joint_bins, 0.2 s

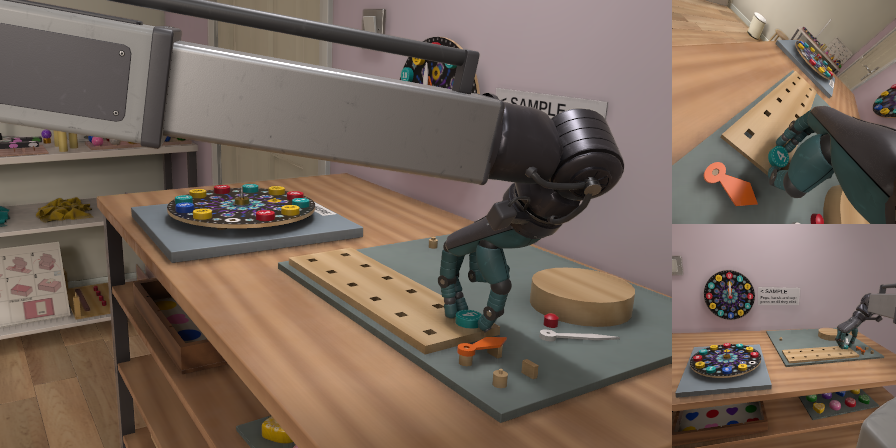R joints 27 81 266 33 -98 -117, 692 -218 34, 0 0 -100, 1 100 0, 30, tips 15 24 122, 24 70 123, 6 69 122, -9 30 73, -18 31 65. Torso joints 705. Base. Camera 137 -738 350, 55 79 -27, 82 -57 2

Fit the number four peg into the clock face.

128 129 127 128 127 129 66 128 128 128 128 128 128 128 128 128 128 128 128 128 128 128 128 128 128 128
